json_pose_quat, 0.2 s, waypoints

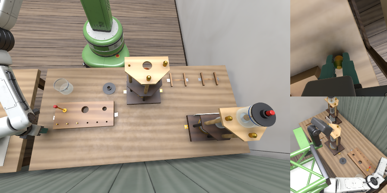R 951 -103 748, 0 0 -100, -13 -99 0, 18. Base. Camera 963 424 1541, -31 4 -95, -7 100 7
{"arm": {"position": [0.951, -0.103, 0.748], "rotation": [0.001, 0.998, -0.067, 0.001], "gripper": 0.018}, "base": [0.000, 0.000, 0.000]}

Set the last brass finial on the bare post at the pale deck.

{"arm": {"position": [0.919, -0.058, 0.825], "rotation": [0.001, 0.998, -0.067, 0.002], "gripper": 0.000}, "base": [0.000, 0.000, 0.001]}
